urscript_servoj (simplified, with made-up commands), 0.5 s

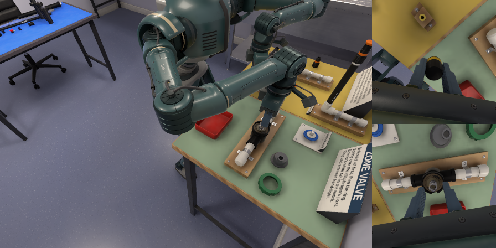R joints 93 41 -87 109 -86 94 -118, 428 -148 133, 1 0 -100, 10 -99 0, 34. L joints 90 25 -85 131 93 -94 142, 276 50 112, 0 0 -100, 59 -80 0, 29. Torso joints 378. Base. Camera 522 -623 638, -44 45 -77, 76 65 -6
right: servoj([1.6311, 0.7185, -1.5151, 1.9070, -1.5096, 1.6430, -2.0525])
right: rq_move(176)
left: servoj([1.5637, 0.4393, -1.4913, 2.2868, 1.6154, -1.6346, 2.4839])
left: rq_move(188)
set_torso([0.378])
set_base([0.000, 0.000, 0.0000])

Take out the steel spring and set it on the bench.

right: servoj([1.6309, 0.7199, -1.5113, 1.9378, -1.5001, 1.6459, -2.0221])
left: rq_move(255)
